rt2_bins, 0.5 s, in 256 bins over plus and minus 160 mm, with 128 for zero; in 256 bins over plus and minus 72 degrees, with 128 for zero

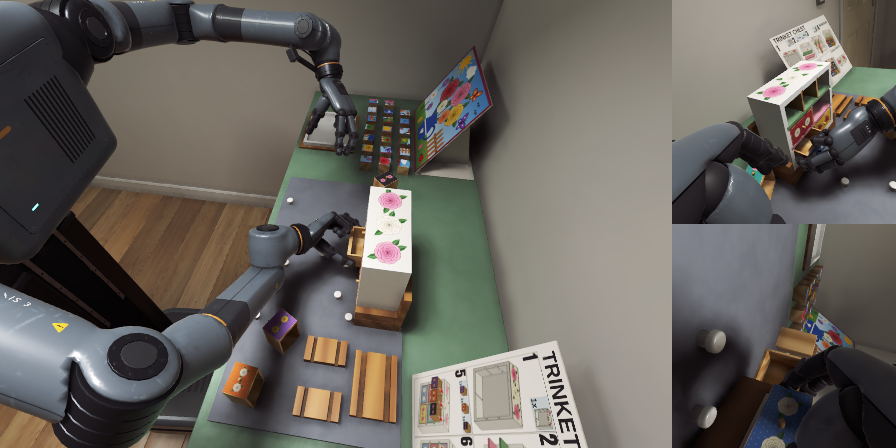R 575 99 89, 86 -8 -50, 10 100 0, 80, tips 16 -2 124, 28 95 125, 6 95 125, -13 42 56. L 502 302 239, -27 -32 -91, -76 65 0, 96, tips 17 11 123, 29 -101 125, 6 -106 124, -13 -40 66. Base. Camera 547 -357 719, -1 64 -77, 100 4 2

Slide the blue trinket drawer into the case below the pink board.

0 131 128 128 128 128 128 82 128 120 128 128 133 128 128 132 128 128 129 128 128 128 128 128 128 128 0 128 128 128 128 128 128 128 128 128 128 128 128 128 128 128
